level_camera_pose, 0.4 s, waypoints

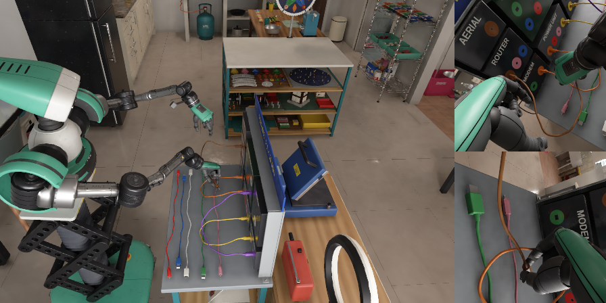R -40 1024 1041, 29 90 -33, 76 0 66, 1, tips 15 36 125, 16 59 126, 7 45 63, -10 43 56, -22 41 51. L -94 840 1194, 4 100 5, -84 1 54, 40, tips 15 -8 125, 15 -83 125, 6 -44 74, -10 -40 67, -21 -39 60. Base. Camera 1840, 1 62 78, 100 -2 0
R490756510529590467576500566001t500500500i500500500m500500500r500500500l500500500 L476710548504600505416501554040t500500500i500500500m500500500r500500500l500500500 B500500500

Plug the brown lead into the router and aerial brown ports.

R490735511544585472559496580000t502518494i503483494m500500501 L476712548518596523419501558019t500484500i500513500m500501500l499500500
